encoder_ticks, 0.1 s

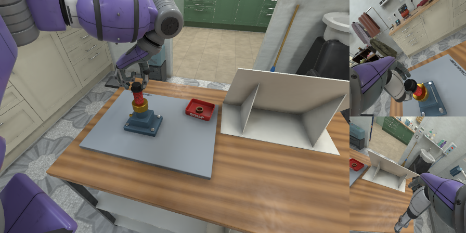R joints 115 56 -46 127 -100 110 -119, 428 -202 1181, 0 0 -100, 100 0 0, 96, tips 15 -12 123, 21 106 124, 4 106 125, -13 107 122. L joints 140 53 -119 95 87 -113 153, 473 377 1014, 0 0 -100, 46 -89 0, 38, tips 10 -24 123, 23 -77 126, 6 -77 125, -10 -41 66. Torso joints 425. Base. Head 31 45. Camera 158 42 1309, 61 37 -71, 52 -86 0
3362,2691,1528,3497,911,3305,695,96,15,-12,123,21,106,124,4,106,125,-13,107,122,3637,2650,696,3124,3036,767,3787,38,10,-24,123,23,-77,126,6,-77,125,-10,-41,66,425,0,0,2048,2402,2559

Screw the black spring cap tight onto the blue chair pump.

3361,2691,1529,3497,912,3305,695,96,15,-12,123,21,106,124,4,106,125,-13,107,122,3637,2650,697,3124,3036,767,3787,43,14,-20,124,23,-76,126,6,-76,125,-10,-40,65,425,0,0,2048,2402,2559
